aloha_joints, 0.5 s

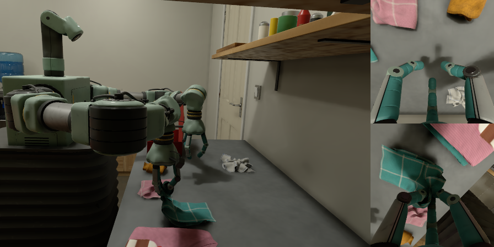R joints 94 47 -95 127 -122 105 47, 395 -199 95, 0 0 -100, -100 0 0, 0, tips 0 -13 148, 4 2 148, -6 2 148. L joints 85 23 -78 93 -138 124 145, 519 90 114, 0 0 -100, -50 87 0, 40, tips 0 28 146, 24 -14 147, -24 -14 147. Torso joints 307. Base. Camera 386 -898 443, 10 98 -20, 100 -9 4
[1.484, 0.410, -1.366, 1.624, -2.402, 2.165, 2.533, 0.28, 0.000, 0.028, 0.146, 0.024, -0.014, 0.147, -0.024, -0.014, 0.147, 1.648, 0.826, -1.662, 2.218, -2.134, 1.831, 0.817, 0.00, 0.000, -0.013, 0.148, 0.004, 0.002, 0.148, -0.006, 0.002, 0.148, 0.307, 0.000, 0.000, 0.000]

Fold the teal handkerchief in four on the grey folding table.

[1.484, 0.410, -1.366, 1.623, -2.402, 2.165, 2.533, 0.28, 0.000, 0.028, 0.146, 0.024, -0.015, 0.146, -0.025, -0.014, 0.146, 1.589, 0.865, -1.652, 2.459, -2.195, 1.843, 1.016, 0.12, 0.000, 0.006, 0.137, -0.018, -0.010, 0.131, 0.018, -0.011, 0.131, 0.307, 0.000, 0.000, 0.000]
